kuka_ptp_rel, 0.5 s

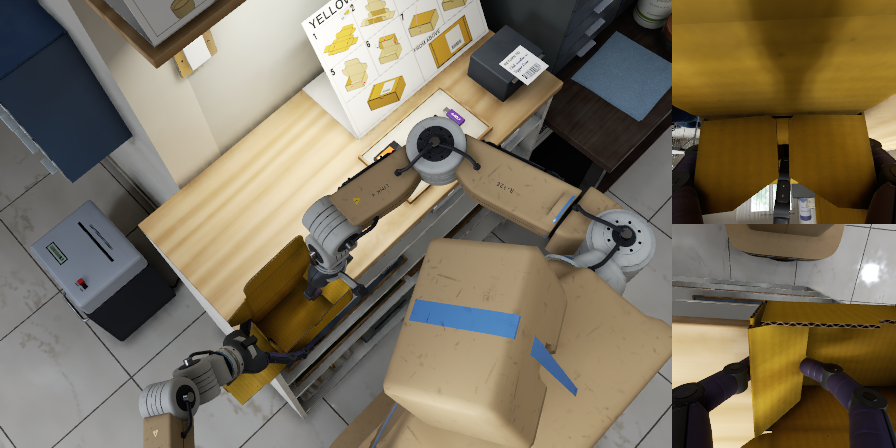R joints 93 -5 -105 80 -71 -2 84, 392 -18 39, 10 6 -99, -4 100 5, 33, tips 0 -28 144, 0 22 145. L joints 48 40 -62 90 -53 10 -54, 389 98 19, 3 -79 -61, 100 4 0, 107, tips 0 61 146, 0 -62 147. Torso joints 481. Base. Camera -8 224 1347, 33 -24 -91, -69 -72 -6

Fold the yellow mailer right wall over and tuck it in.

R: PTP_REL {A1 -0.32, A2 -5.11, A3 -2.23, A4 -6.29, A5 -2.29, A6 1.74, A7 -1.03}
R: GRIP(17.9)
L: PTP_REL {A1 0.07, A2 -0.07, A3 -0.02, A4 -0.14, A5 -0.04, A6 0.05, A7 -0.02}
L: GRIP(87.6)
L: SET_thumb({thumb_x 0.0, thumb_y -1.9, thumb_z 0.0})
L: SET_index({index_x 0.0, index_y 4.2, index_z 1.1})
